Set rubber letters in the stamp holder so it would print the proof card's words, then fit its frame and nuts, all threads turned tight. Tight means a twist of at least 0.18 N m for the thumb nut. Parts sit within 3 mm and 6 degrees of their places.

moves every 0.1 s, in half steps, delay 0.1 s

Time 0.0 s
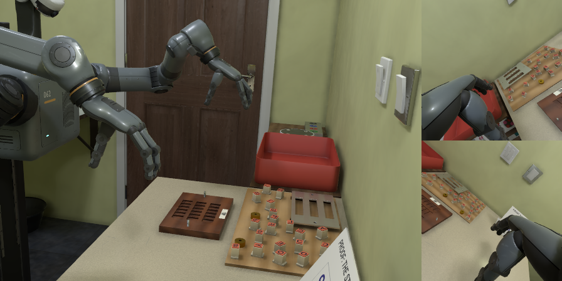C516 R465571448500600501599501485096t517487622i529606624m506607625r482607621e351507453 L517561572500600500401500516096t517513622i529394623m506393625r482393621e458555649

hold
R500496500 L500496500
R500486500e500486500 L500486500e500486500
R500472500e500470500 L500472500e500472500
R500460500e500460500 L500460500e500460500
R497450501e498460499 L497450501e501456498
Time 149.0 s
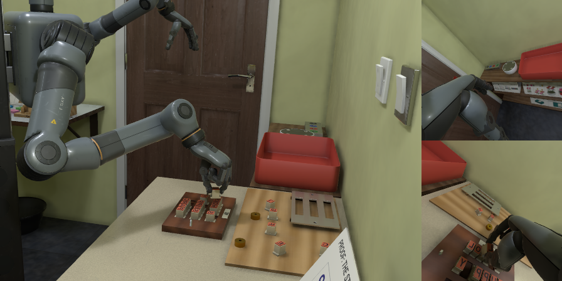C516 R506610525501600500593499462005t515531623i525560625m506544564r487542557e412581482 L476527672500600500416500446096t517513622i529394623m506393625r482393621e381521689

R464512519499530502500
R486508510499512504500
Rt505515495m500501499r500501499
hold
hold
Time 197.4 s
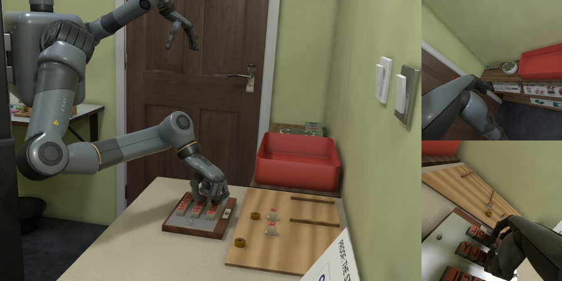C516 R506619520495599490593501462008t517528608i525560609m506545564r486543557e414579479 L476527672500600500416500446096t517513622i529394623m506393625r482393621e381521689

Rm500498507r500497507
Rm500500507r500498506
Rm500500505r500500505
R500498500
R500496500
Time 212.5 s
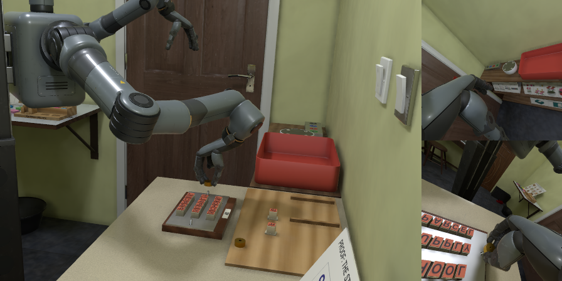C516 R506612545500600500417500555017t517530623i525565624m506564624r487542557e465553477 L476527672500600500416500446096t517513622i529394623m506393625r482393621e381521689

R500502500
R500506500
R500508500
R500510500
R500512500501500498500
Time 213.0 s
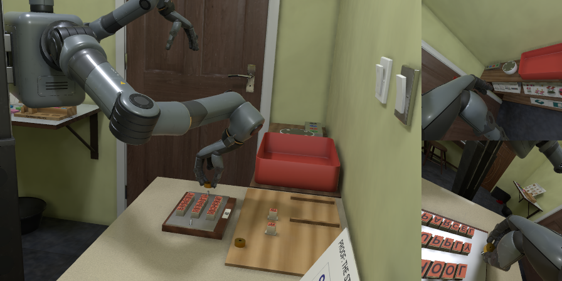C516 R506614546500600500417500555017t517530623i525565624m506564624r487542557e465554477 L476527672500600500416500446096t517513622i529394623m506393625r482393621e381521689

R500510500
R500510500
R500510500
R499510502
R500512500
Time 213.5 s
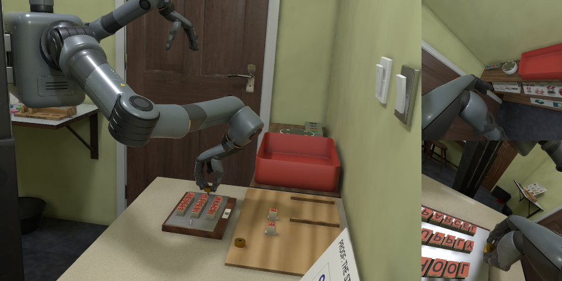C516 R506617546500600501417500555017t517530623i525565624m506564624r487542557e464555478 L476527672500600500416500446096t517513622i529394623m506393625r482393621e381521689

R500512500
R500510500
R500510500
R500506500
R500498500
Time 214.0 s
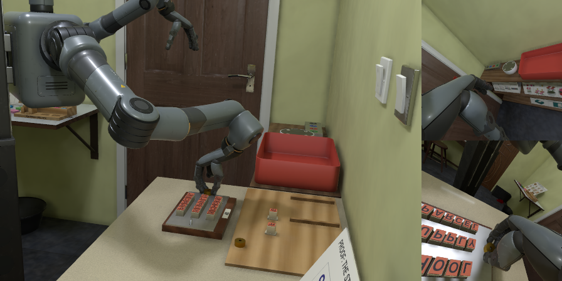C516 R506619546501600501417500555017t517530623i525565624m506564624r487542557e464556478 L476526672500600500416500446096t517513622i529394623m506393625r482393621e381521689

hold
hold
hold
hold
hold
R500502500500548500500t500514496r500501499
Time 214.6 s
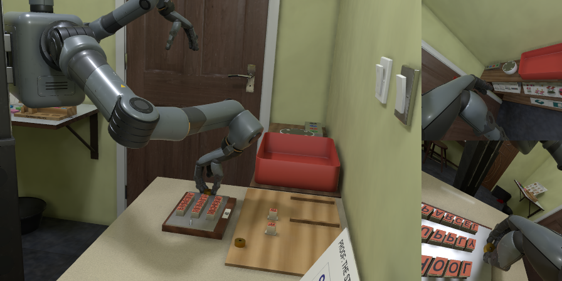C516 R506619546501600501417500555017t517530623i525565624m506564624r487542557e464556478 L476527672500600500416500446096t517513622i529394623m506393625r482393621e381521689

R497502501499594502500
R496502499500602500500
R498502499500594500500t501513496i500494499m500493498
R498502499500586500500
R498502499501578498500
